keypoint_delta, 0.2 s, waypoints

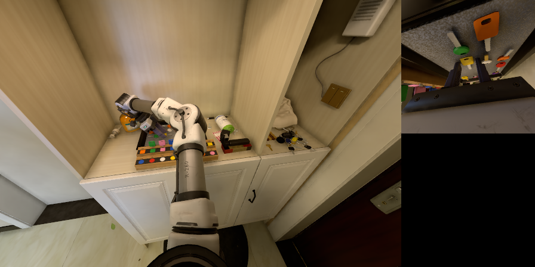R -195 434 557, 58 81 7, -12 0 99, 34. Base. Head -12 38. Camera 456, 0 61 79, 100 0 0

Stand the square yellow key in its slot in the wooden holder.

R500500500496500534504500466 E500500
